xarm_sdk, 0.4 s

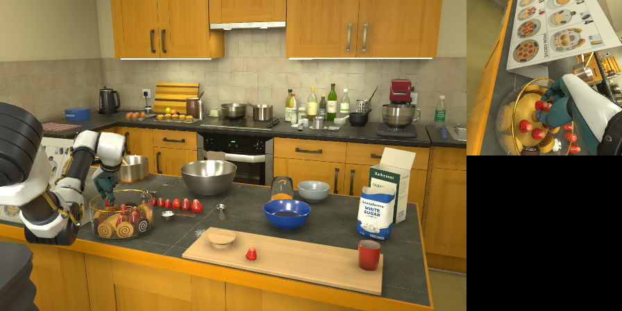R 630 -109 103, 11 -13 -98, 73 68 0, 11, tips 15 28 124, 16 63 125, 6 45 63, -10 42 56, -22 42 51. Base. Camera -546 -539 557, 97 3 -25, 3 -100 -1
arm.set_servo_cartesian([629.6, -109.2, 102.5, -179.7, 9.9, 133.0])
arm.set_gripper_position(99)
arm.move_thumb(15.3, 27.7, 124.2)
arm.move_index(15.5, 63.2, 125.2)
arm.move_middle(6.4, 44.7, 62.8)
arm.move_ring(-9.7, 42.4, 56.0)
arm.move_little(-22.0, 41.7, 51.1)
base.move(0.0, 0.0, 0.0)

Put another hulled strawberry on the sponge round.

arm.set_servo_cartesian([626.4, -105.3, 53.6, -179.8, 10.1, 133.0])
arm.set_gripper_position(0)
arm.move_thumb(16.3, 36.4, 122.5)
arm.move_index(16.5, 54.9, 123.2)
arm.move_middle(6.4, 44.7, 62.7)
arm.move_ring(-9.8, 42.6, 55.7)
arm.move_little(-21.7, 41.8, 51.3)
